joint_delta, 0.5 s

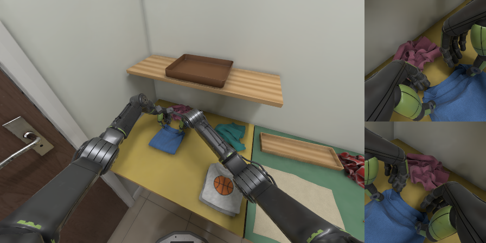R joints 45 2 -40 69 12 -68 57, 630 5 45, 5 32 -95, 98 -21 -2, 27, tips 15 26 124, 21 68 125, 4 68 125, -12 69 122, -28 71 109. L joints 62 6 -32 34 55 -63 -26, 668 90 44, -14 -14 -98, -81 59 3, 29, tips 15 -25 124, 21 -69 126, 4 -69 125, -12 -69 121, -28 -71 109. Torso joints 368. Base. Head 0 44. Camera 107 0 601, 72 -1 -69, -1 -100 0

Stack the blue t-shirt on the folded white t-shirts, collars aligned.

R488503492505440534537500t500500500i500500500m500500500r500500500l500500500 L481502517517507547494501t500500500i500500500m500499500r500500500l500500500 B500500500 E500500
